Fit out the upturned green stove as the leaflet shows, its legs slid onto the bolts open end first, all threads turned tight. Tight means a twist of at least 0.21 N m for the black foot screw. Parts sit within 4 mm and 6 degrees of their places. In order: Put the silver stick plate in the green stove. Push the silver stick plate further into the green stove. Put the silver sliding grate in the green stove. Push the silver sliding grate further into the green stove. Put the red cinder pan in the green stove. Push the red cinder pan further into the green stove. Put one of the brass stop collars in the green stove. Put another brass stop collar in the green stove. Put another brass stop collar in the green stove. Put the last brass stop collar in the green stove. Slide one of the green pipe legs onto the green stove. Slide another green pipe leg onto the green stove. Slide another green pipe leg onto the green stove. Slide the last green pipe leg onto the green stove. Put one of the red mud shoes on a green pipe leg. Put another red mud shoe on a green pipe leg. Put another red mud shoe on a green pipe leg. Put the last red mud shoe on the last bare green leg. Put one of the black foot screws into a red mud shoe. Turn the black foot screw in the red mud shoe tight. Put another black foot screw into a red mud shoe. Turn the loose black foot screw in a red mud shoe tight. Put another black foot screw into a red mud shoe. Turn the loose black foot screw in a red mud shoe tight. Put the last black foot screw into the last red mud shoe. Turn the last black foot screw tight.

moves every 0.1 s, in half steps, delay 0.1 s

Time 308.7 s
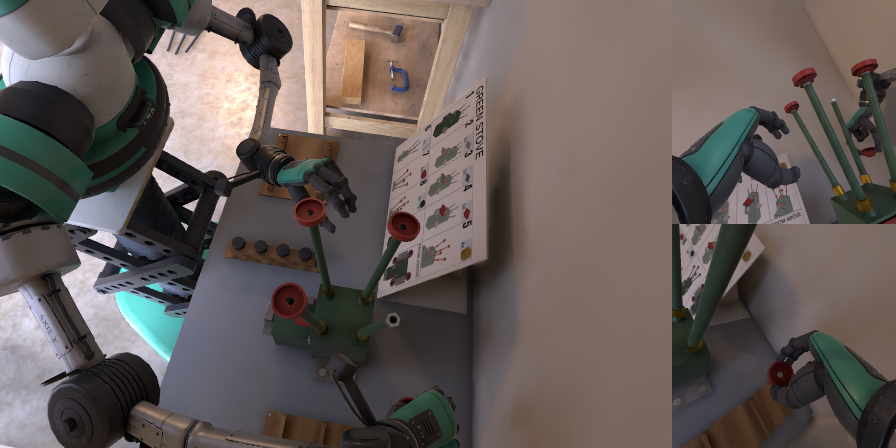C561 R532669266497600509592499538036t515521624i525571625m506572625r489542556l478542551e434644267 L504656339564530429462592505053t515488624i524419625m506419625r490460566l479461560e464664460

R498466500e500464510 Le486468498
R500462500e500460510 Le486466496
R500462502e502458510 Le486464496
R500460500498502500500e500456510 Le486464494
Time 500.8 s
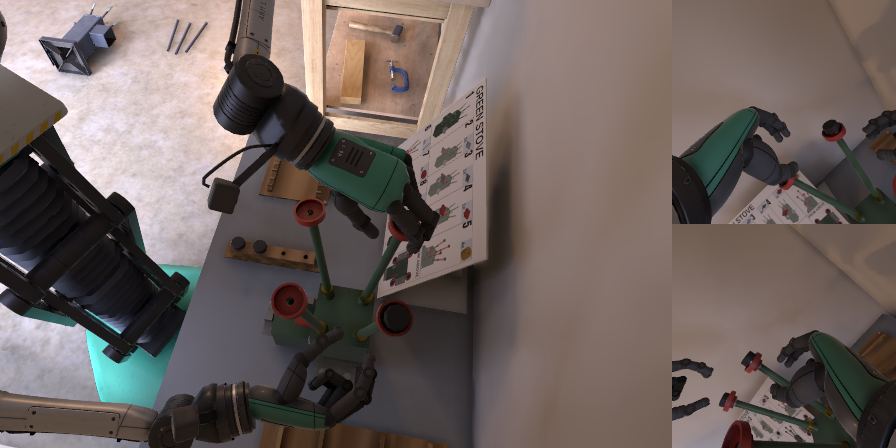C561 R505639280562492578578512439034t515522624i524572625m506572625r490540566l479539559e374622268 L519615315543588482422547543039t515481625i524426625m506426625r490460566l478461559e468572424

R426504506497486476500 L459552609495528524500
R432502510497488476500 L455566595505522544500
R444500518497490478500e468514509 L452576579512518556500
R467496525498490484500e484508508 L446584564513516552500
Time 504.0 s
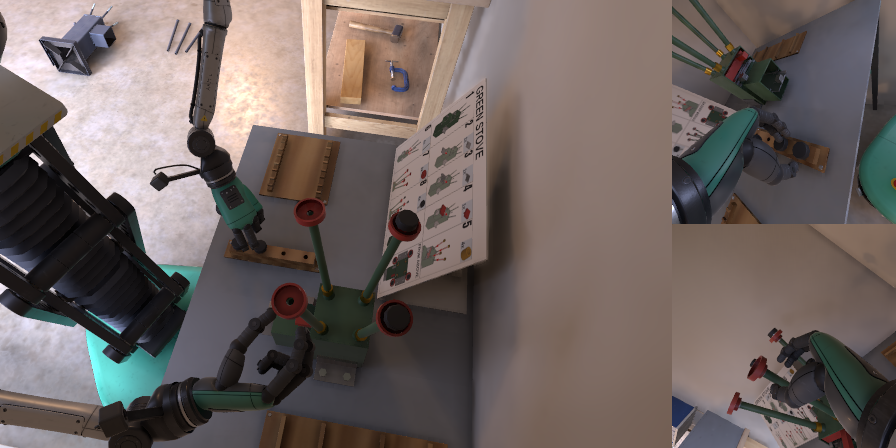C561 R488639287549482585586492449034t515522624i524572625m506572625r490540566l479539559e365627272 L454706357500600500442500581039t515481625i524426625m506426625r490460566l478461559e454593431

R506496516 L486514494
R513494524 L482522495
R517494530 L488528498
R519494531 L496524498
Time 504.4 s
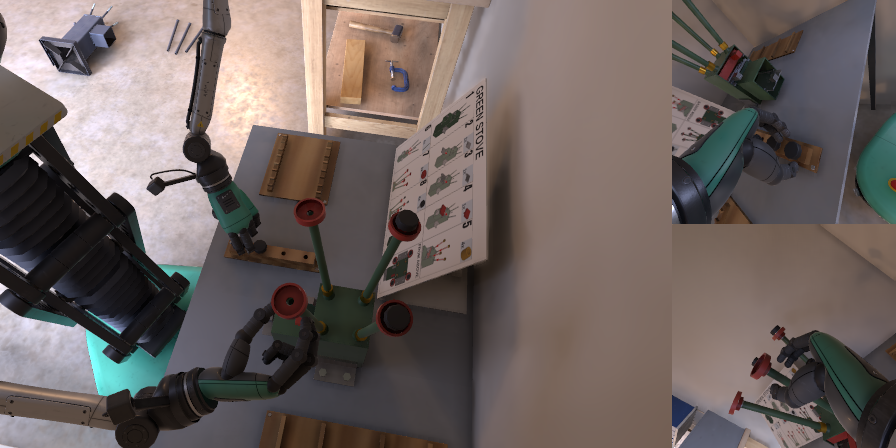C561 R491638293549482585586492449034t515522624i524572625m506572625r490540566l479539559e367627275 L452711356500600500442500581039t515481625i524426625m506426625r490460566l478461559e454597428

R517494528 L498512500
R511494518
R504496510
hold
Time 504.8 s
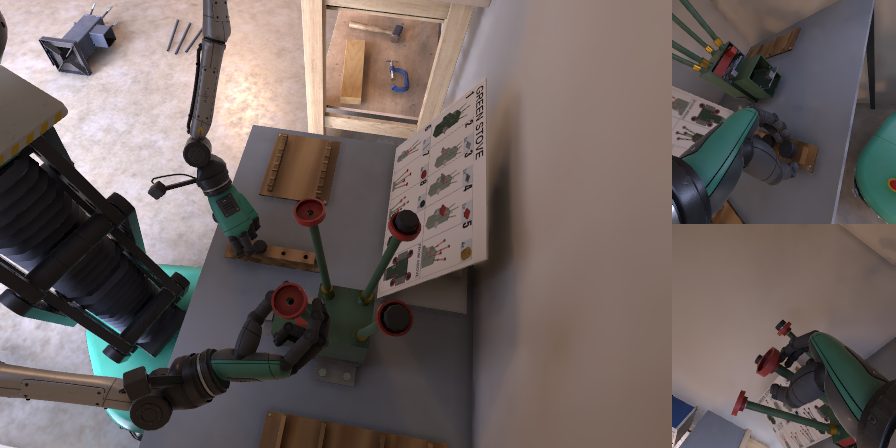C561 R493637296549482585586492449034t515522624i524572625m506572625r490540566l479539559e369627277 L451712356500600500442500582039t515481625i524426625m506426625r490460566l478461559e454598427

hold
hold
Rt500505500i500496500m500495500 Lt500494500i500504500m500505500
Lt500488500i500510500m500510500
Rt500505500i500496500m500495500 Li500511500m500511500
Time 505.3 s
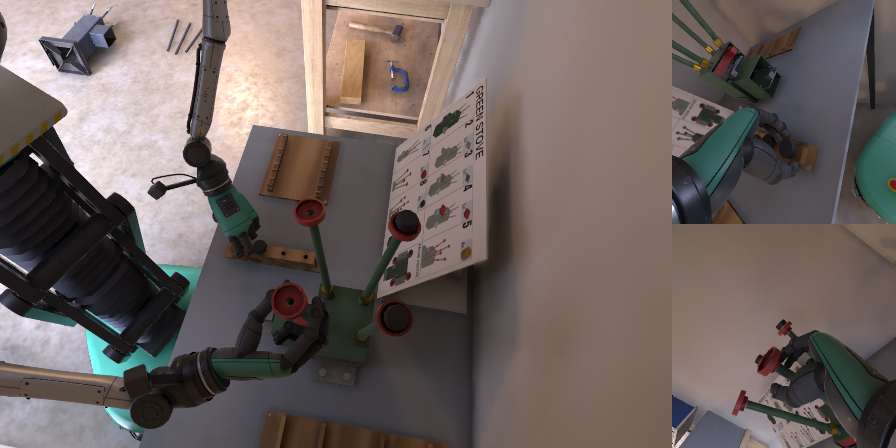C561 R493637296549482585586492449028t515526624i524569625m506568625r490540566l479539559e369627277 L451712356500600500442500582030t515475625i524430625m506430625r490460566l478461559e454598427

Rt500504500i500496500m500495500 Lt500495500i500504500m500505500
Rt500504500i500496500m500495500 Lt500494498i499502499m500502499
Rt500504500i500496500m500495500 Lt502477492i498509497m499509496r500500498l501500499
Rt500504500i500496500m500495500 Lt504462483i498517494m499517492r500500497l501499497
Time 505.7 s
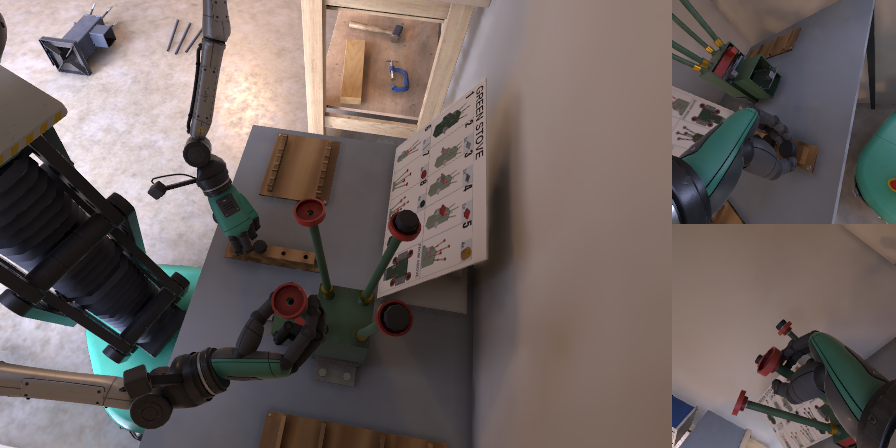C561 R493637296549482585586492449018t515531624i524564625m506562625r490540566l479539559e369627277 L451712356500600500442500581022t515471624i523433625m506434625r490460566l478461559e454598427

Rt500504500i500496500m500495500 Lt505459479i497521492m499521490
Rt500504500i500495500m500495500 Li497522492m499522490r500500497l501500497
Rt499504500i500495500m500495500 Lt505461480m499522489r500500497l500500498
Rt499504500i500495500m500495500 Ll500500498
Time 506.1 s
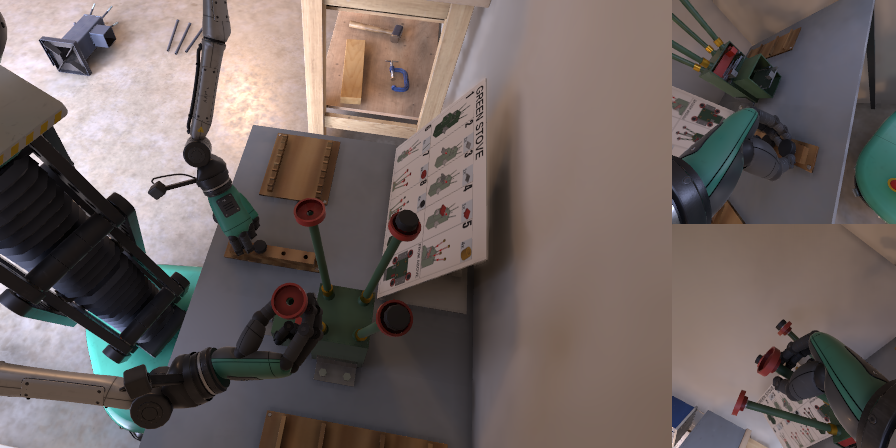C561 R493637296549482585586492449006t515536624i524558625m506555625r490540566l479539559e369627277 L451712356500600500442500582019t515468624i523433625m502435625r490460561l479460555e454598427

Rt500505500i500495500m500495500 Li497523492m502521490r500500497l500500498
Rt500505500i500495500m500496500
Rt500505500i500495500 Lt504462481m503519491r500499497l500499498
Rt501506498i499497499m500497498 Lt503463482i498522492m502519491
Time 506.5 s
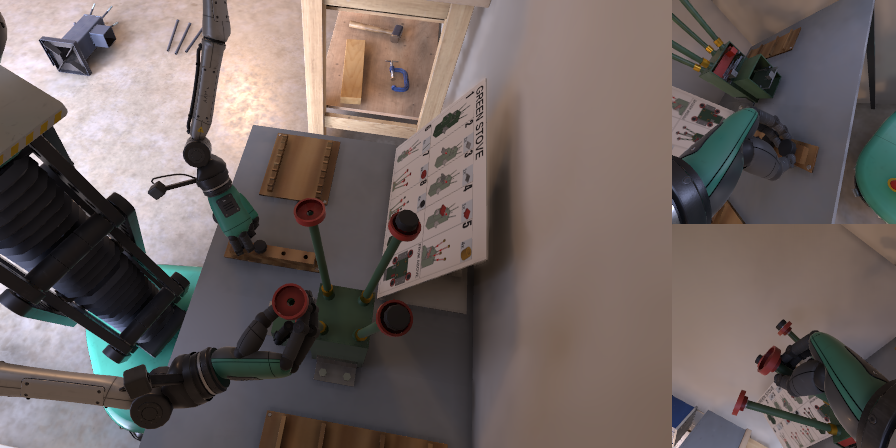C561 R493637296549482585586492449000t515539625i525554626m506551626r490540566l479539559e369627277 L451712356500600500442500582019t516469624i523433625m504435625r490459558l479460553e454598427

Rt503522490i497489495m499490494r500500498l500500498 Lt503465483i498521492m502518491l500499498
Rt505536479i495482491m498483489r500500497 Lt502466485i497520493m501517492r499499498l500499499
Rt506539475i495481489m498482488l501500497 Lt502468486i496518494m500516493l500499499
Ri496481490r500500497 Lt502470487i496517494r500499499
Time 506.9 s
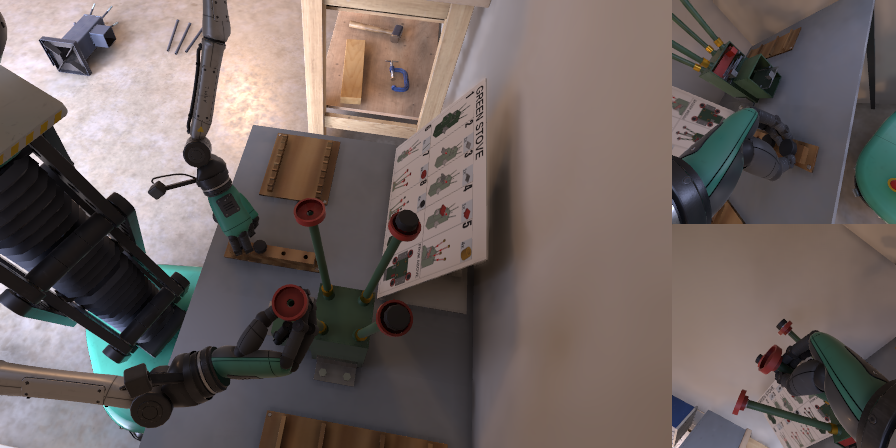C561 R493637297549482586586492449000t516545622i522552625m505545622r490540563l479539557e369627277 L451712356500600500442501581019t514469624i525434625m507434625r490458556l478458551e454598427

R500502494t506536477r500500497l501501498 L500492498t504471488i496516495m499515494r500498499
R498502490i496480490m499488492l501500498 L500474498t504472489i497515495
R496502486500500500500r500500497l500500498 L504450494502496504500
R494504484l500500498 L508428484502488508500t504471488
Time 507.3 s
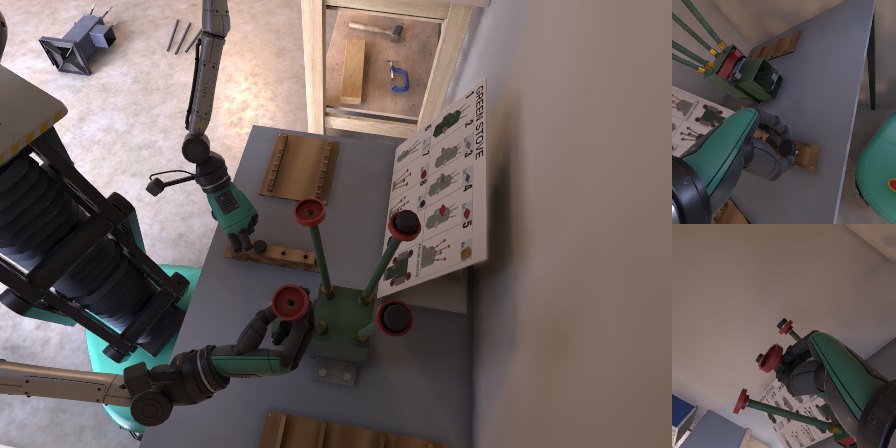C561 R493637297548482586586492450000t516546622i524552625m505544621r490540560l479540554e369628277 L452706356499600500441499581020t514470624i525434625m506434625r490457556l478458551e455594429

Rt505534478r500501497l500500498 L513412468500474512500
Ri494481490l500501498 L521404449501456520500t505470487i496517494m499516493
L526400437503444526500t505468487m499517493e526472487
R495502482r499501498l500501499 L528400431503440528500t505468486i496518493m499517492e529480477
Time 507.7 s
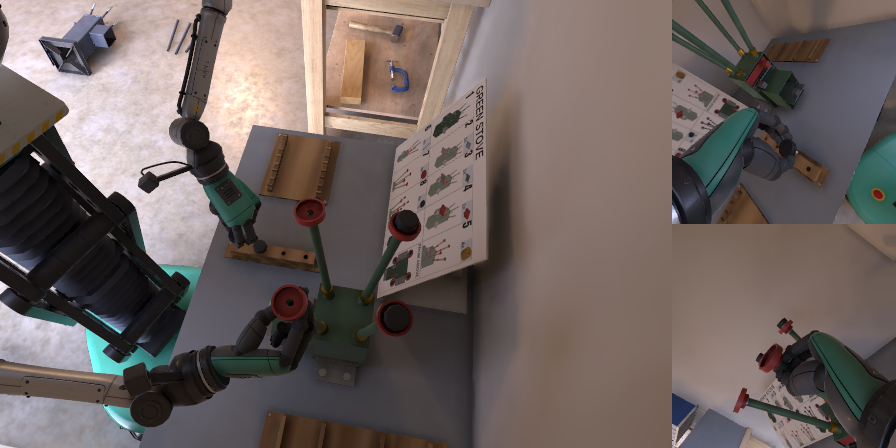C561 R493637297548482586586492450000t516546622i525552624m505544621r490541557l479541552e369627277 L456683345483599498417487555020t514469624i524434625m505435625r490457556l478458551e458587431

Rl500501499 L526400431503440530500t505467485i497519493e529486469
L524400433503440530500m500517492e531488465
Rr500502499 L524400431503440530500t506465484i498520493m501518492
L526400429501442528500t506464484
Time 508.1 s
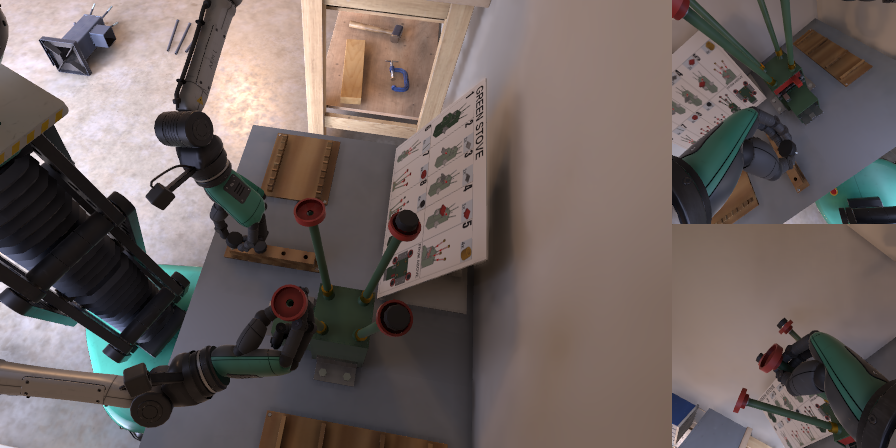C561 R493637297548482586586492450000t516546622i525552624m505544621r490543556l478542551e369627277 L461662331465593487407467515019t514470624i525435625m506435625r490457556l478458551e465584423

L526396429499448522500m500518492
L526394429496460512500t505465484
L526392427492476498500t505467486i495518494m498517493
L524392427485494482500t505468486i495517494m499516493e525480453
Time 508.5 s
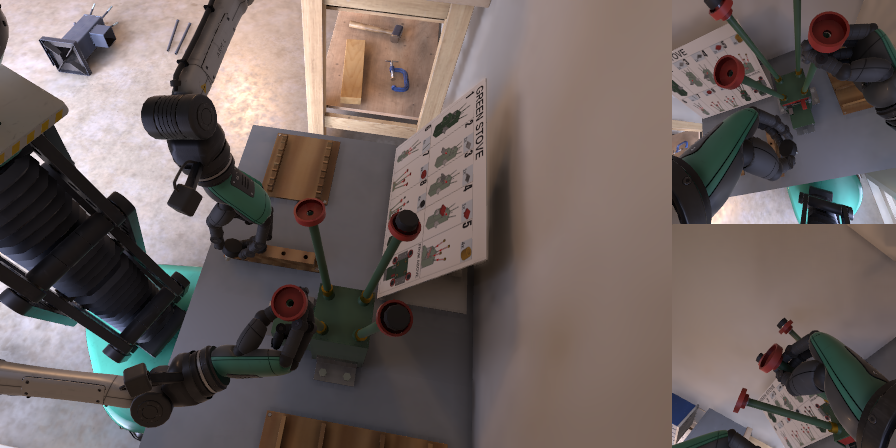C561 R493637297548482586586492450000t516546622i525552624m505544621r490543556l478542551e369627277 L467641318464590475408461493019t514470624i525435625m506435625r490457556l478458551e470583413

L524396427487508468500t505469487e525476449
L532400425497520460500t505470487i497517494m500515493e526476437
L538412427511528458500t505469487e526470421
L546436431529530457500
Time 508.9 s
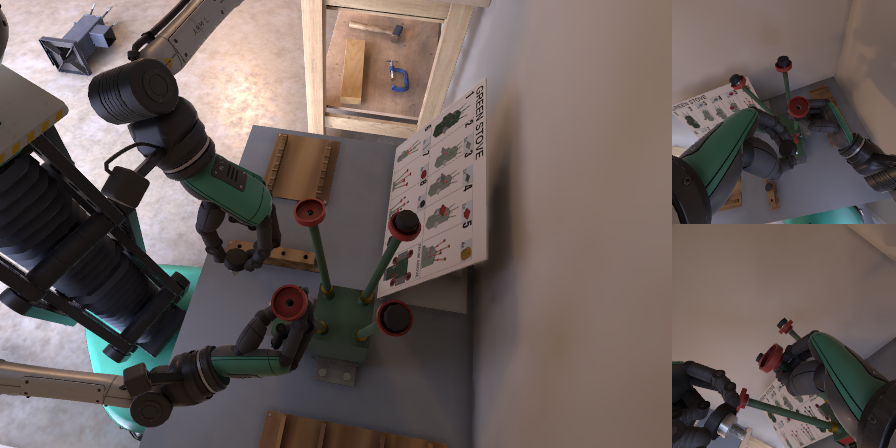C561 R493637297548482586586492450000t516546622i525552624m505544621r490543556l478542551e369627277 L475621303486596476401487507020t515470624i523434625m506435625r490457556l478458551e476577399

L550456435541528459500t504467485i498518493m500516493
L548472441545524463500
L541492455539518471500
Rt505535477i494482491m499489493 L527516475525512481500
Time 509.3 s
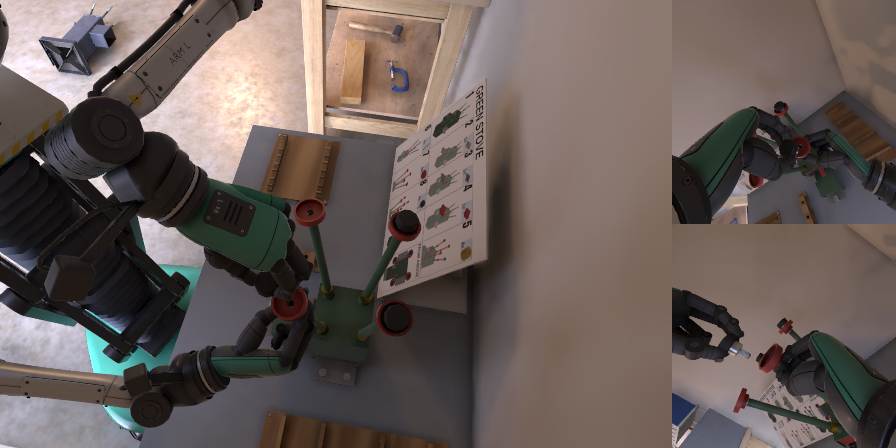C561 R493637297548482586586492450000t516546622i525552624m505544621r490543556l478542551e369627277 L486614293511599507403509525020t516470624i525434625m507435625r490457556l478458551e478570379

L516526490512506490500
L506518498504502496500t504466485i496519493
hold
hold
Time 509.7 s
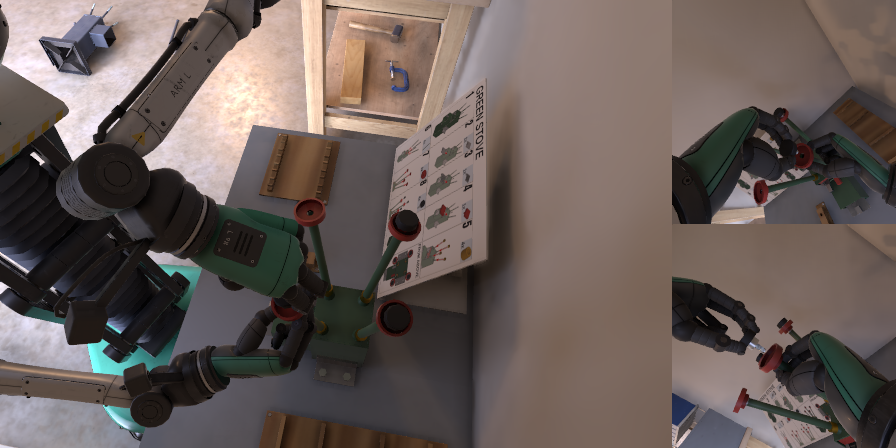C561 R493637297548482586586492450000t516546622i525552624m505544622r490543556l478542551e369627277 L489617292515598512405512528020t516470624i524434625m507435625r490457556l478458551e477571377

hold
hold
Lt504465484m499517493
L496500492
L494500490
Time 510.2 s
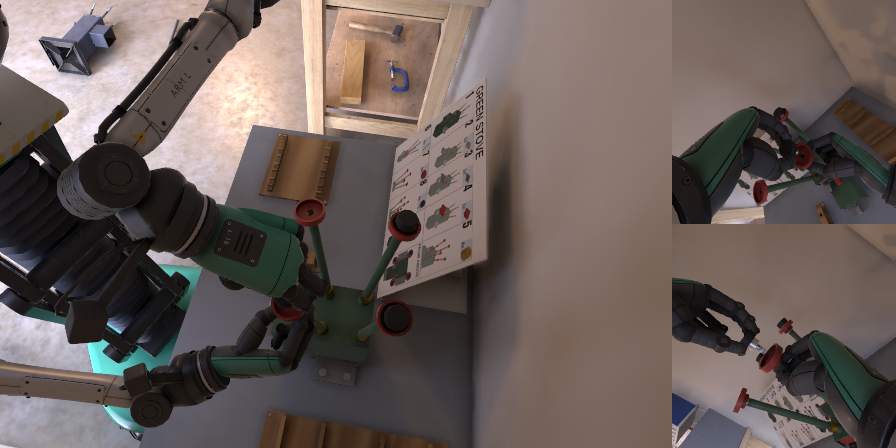C561 R493637297548482586586492450000t516546622i525552624m505544622r490543556l478542551e369627277 L489618292515598512405512528020t516470624i524434625m506435625r490457556l478458551e477571376

hold
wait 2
L498500496t503466485m499516493
L498504498
L498506498500500498500
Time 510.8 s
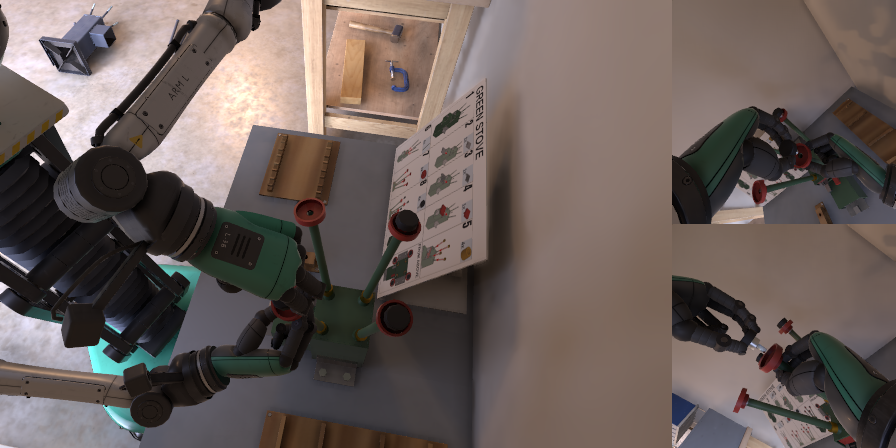C561 R493637297548482586586492450000t516546622i525552624m505544622r490543556l478542551e369627277 L488618292515598512405512528020t515470624i524434625m505435625r490457556l478458551e477571376

L496508500
L496510500502500498500
L496510500502500498500e500498500
L496510498500500498500e500498500
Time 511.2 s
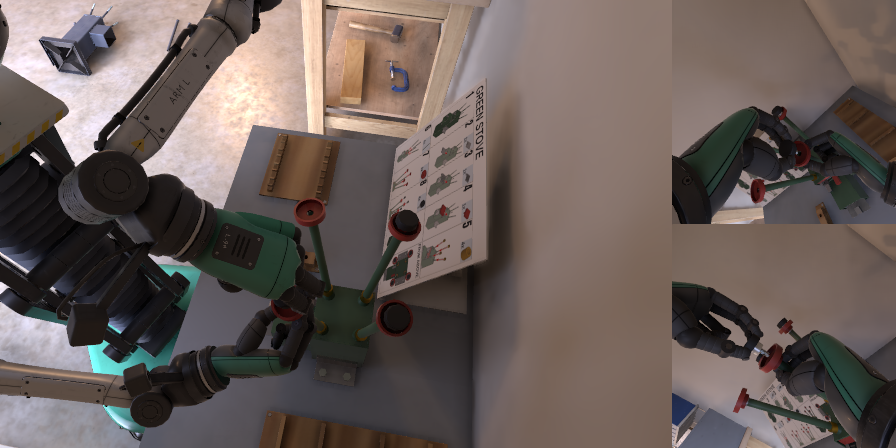C561 R493637297548482586586492450000t516546622i525552625m505544622r490543556l478542551e369627277 L488620293517598512405513528020t515470624i523434625m505435625r490457556l478458551e477572376

L498508498
L500510498
L500510498
L500510498
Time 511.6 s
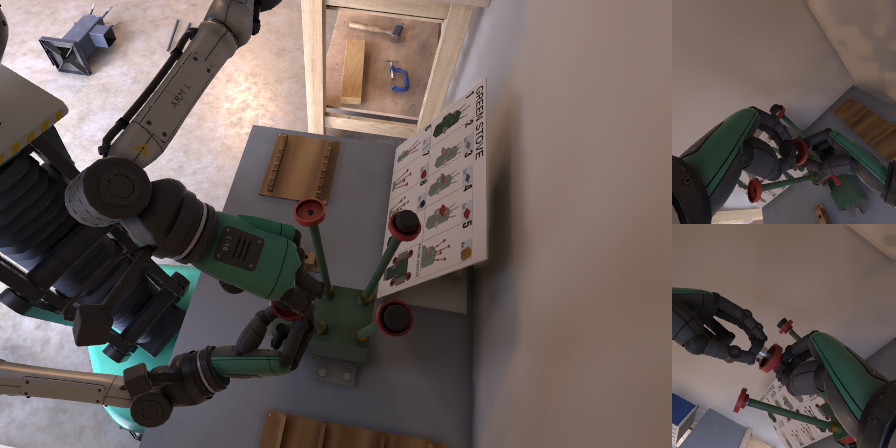C561 R493637297548482586586492450000t516546622i525552625m505544622r490543556l478542551e369627277 L489622293517598512405513528020t515470624i523434625m505435625r490457556l478458551e477572377

L500510498
L500510498
R498500496500500500500 L498496496
hold
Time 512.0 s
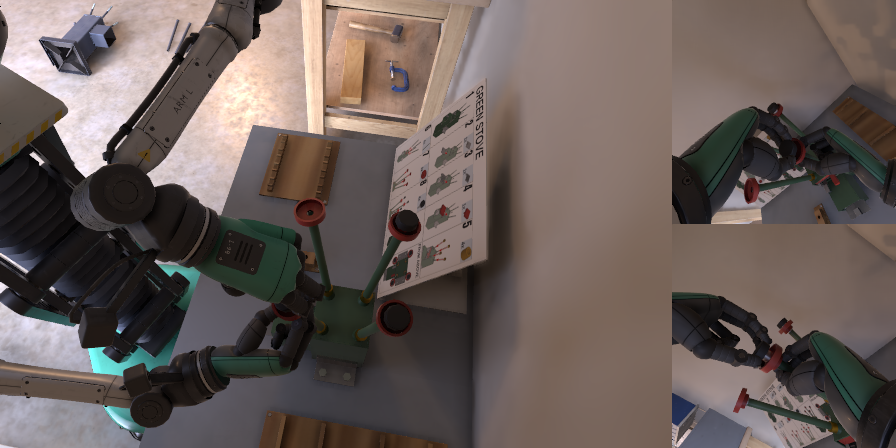C561 R493637297548482586586492450000t516547621i525552625m505544621r490543556l478542551e369627277 L488624293517598512405513528019t515470624i523434625m505436625r490457556l478458551e477573377

Rt505533479
hold
hold
hold
R496502490 L500496498500504500500
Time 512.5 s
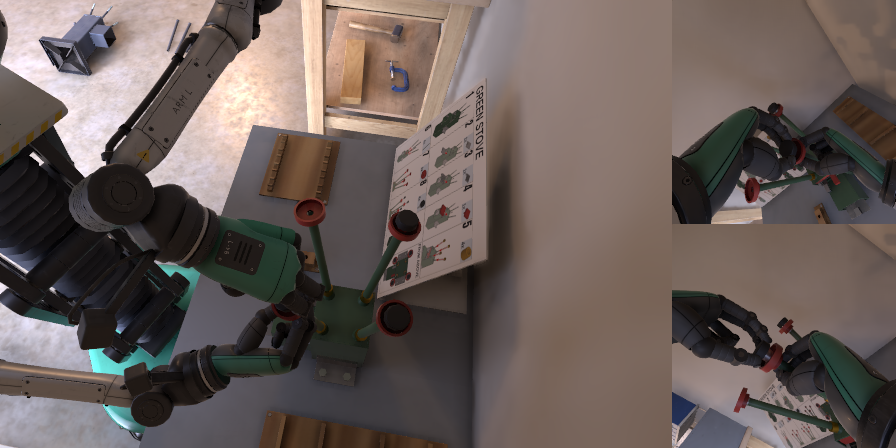C561 R493637297548482586586492450000t517547622i525552625m505544621r490543556l478542551e369627277 L488624293517598512405513528019t515470624i523434625m505436625r490457556l478458551e477573377

R494502488 L500496498500508502500
R494504484 L500498498502514504500
R493504482 L500500498504524504500
L502500498510558508500
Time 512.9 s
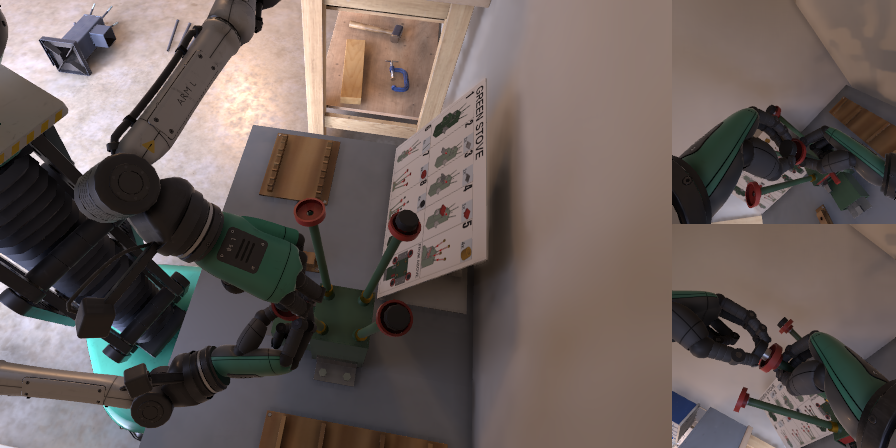C561 R493637297547482586587492451000t517547622i525552625m505544621r490543556l478542551e369627277 L489623293516598511408511539019t515470624i523434625m505436625r490457556l478458551e478572380

L500500498516592512500e506476572
R494504484 L500500498516606512500
L500500496516606512500e500476554
Rm499489494 L500498494514600512500e501470528
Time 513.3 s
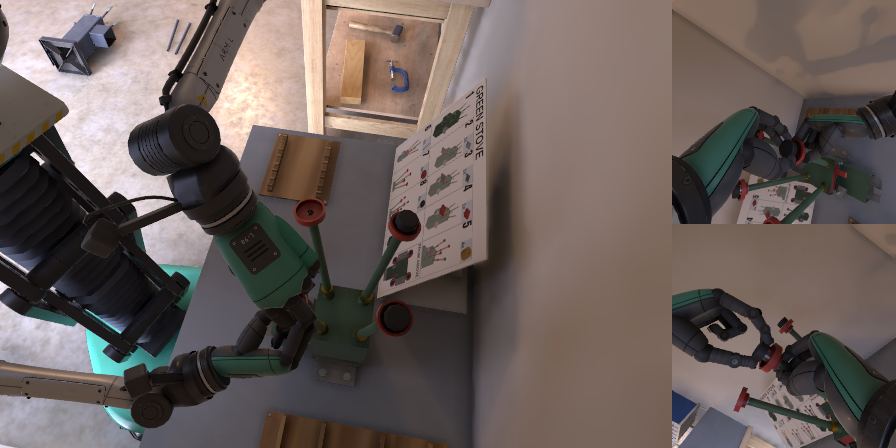C561 R492637297547482586587492451000t517547622i525552625m505544621r490543556l478542551e369627277 L488624293516598513458496590019t515470624i523434625m505436625r490457556l478458551e478567393

L500498494514594512500
L500498494514592512500
L498498494514594512500
L498498492514596514500t502466485
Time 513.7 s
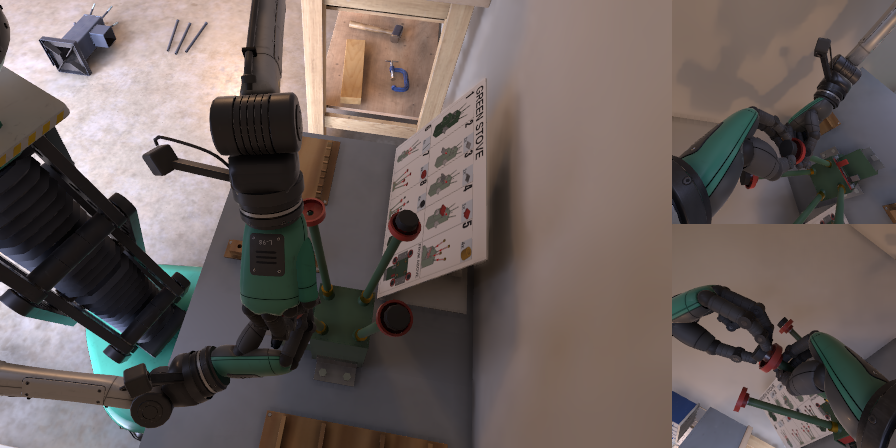C561 R492637297547482586587492451000t517547622i525552625m505544622r490543556l478542551e369628277 L489624293517598512526484595019t516470624i523434625m505436625r490457556l478458551e479566392

L496500492516604516500
L494500494518612515500
L492500494518616515500e483502386
L492502494520616515500e470488375
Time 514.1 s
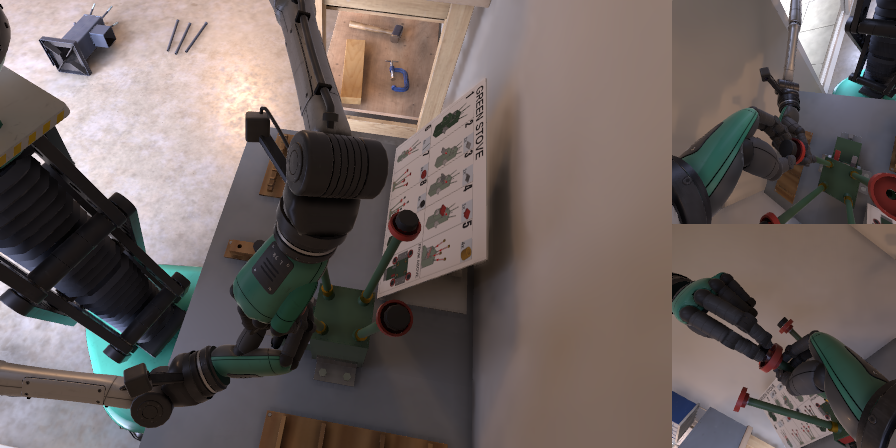C561 R492637297547482586587491451000t517547622i525552625m505544622r490543556l478542551e369628277 L489623293517598511588480544019t515470624i523434625m505436625r490457556l478458551e477568372

Rt505534478i494481491m499489493 L492502494520616513500e458484371
L490500494518608513500e451492379
L490500494512568510500
L490500494506526504500
